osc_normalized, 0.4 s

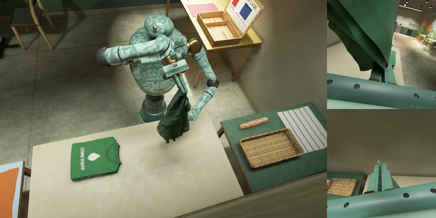R 526 -39 1660, 88 22 -42, 24 -97 0, 4. L 419 -27 1101, 16 -99 -4, -99 -16 1, 3. Base. Camera 945 -298 2293, -47 20 -86, 27 96 8

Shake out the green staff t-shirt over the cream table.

[0.000, 0.000, 0.000, 0.000, 0.000, 0.000, 1.00, 0.003, 0.001, -0.003, 0.000, 0.000, 0.000, 0.95, 0.000, 0.000, 0.000]
